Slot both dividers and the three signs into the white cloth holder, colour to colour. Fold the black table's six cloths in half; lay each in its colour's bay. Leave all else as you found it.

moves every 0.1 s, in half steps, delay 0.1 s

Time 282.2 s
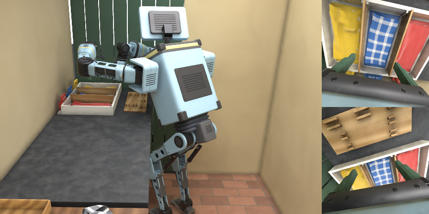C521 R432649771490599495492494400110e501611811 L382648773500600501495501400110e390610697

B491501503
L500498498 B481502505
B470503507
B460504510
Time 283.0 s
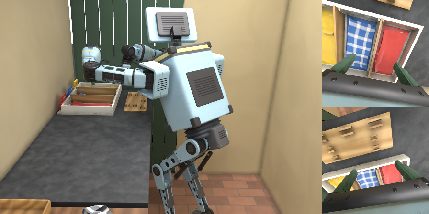C521 R444649744490599494497494400110e510611790 L395648743500600501500501400110e404610671

B434506517
B433506518
B433506517
B436506516
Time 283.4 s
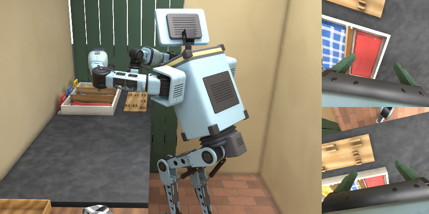C521 R459649715491599494503494400110e523611765 L410648711500600501505501400110e423610641

B440506515
B445505514
B452504513
B460504511
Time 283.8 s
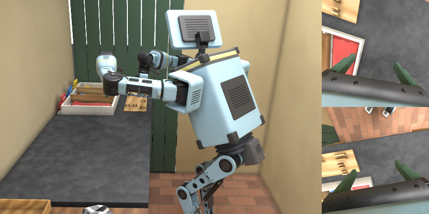C521 R474649690491599493507494400110e535611743 L425648685500600501509501400110e442610614

B469503508
B479502505
B489501503
hold
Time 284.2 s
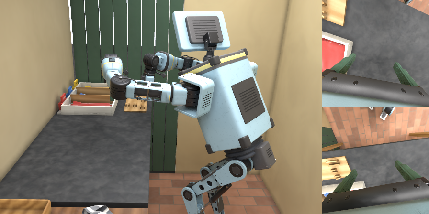C521 R482648678491599493509494401110e543611731 L433648672499600501511501401110e452610599

hold
hold
hold
hold
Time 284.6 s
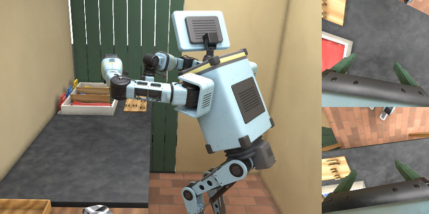C521 R481649679491599493509494401110e543611730 L432648672500600501512501401110e453610599

hold
hold
hold
hold
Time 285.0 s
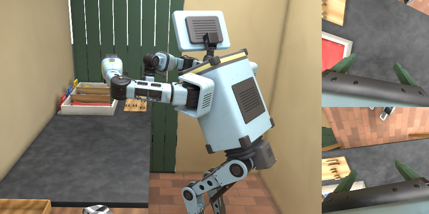C521 R481649679491599493509494401110e543611730 L432648672500600501512501401110e453610599

hold
hold
hold
hold
